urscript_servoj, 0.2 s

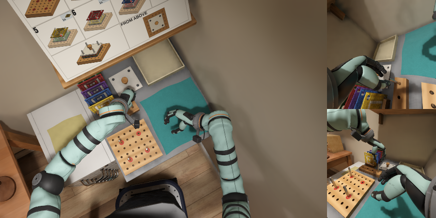R joints 15 18 5 109 94 -103 38, 429 -161 135, -25 59 -77, 92 39 0, 30, tips 13 18 105, 18 60 105, 4 61 105. L joints 57 16 -48 79 52 -82 59, 555 -29 117, 0 0 -100, -91 42 0, 18, tips 13 -24 105, 20 -55 106, 6 -55 106. Torso joints 289. Base. Camera 275 -95 1147, 22 -5 -97, -19 -98 1
servoj([0.2596, 0.3113, 0.0832, 1.8964, 1.6335, -1.8007, 0.6716]) # right
rq_move(161) # right
set_thumb([0.013, 0.018, 0.105]) # right
set_index([0.018, 0.060, 0.105]) # right
set_middle([0.004, 0.061, 0.105]) # right
servoj([0.9936, 0.2763, -0.8420, 1.3757, 0.9107, -1.4268, 1.0293]) # left
rq_move(198) # left
set_thumb([0.013, -0.024, 0.105]) # left
set_index([0.020, -0.055, 0.106]) # left
set_middle([0.006, -0.055, 0.106]) # left
set_torso([0.289])
set_base([0.000, 0.000, 0.0000])

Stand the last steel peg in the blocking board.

servoj([0.2594, 0.3107, 0.0835, 1.8966, 1.6328, -1.8001, 0.6704]) # right
rq_move(159) # right
set_index([0.018, 0.061, 0.105]) # right
servoj([0.9755, 0.2702, -0.8552, 1.3532, 0.8808, -1.3842, 1.0138]) # left
rq_move(197) # left
set_middle([0.005, -0.055, 0.105]) # left
set_base([0.000, 0.000, -0.0005])
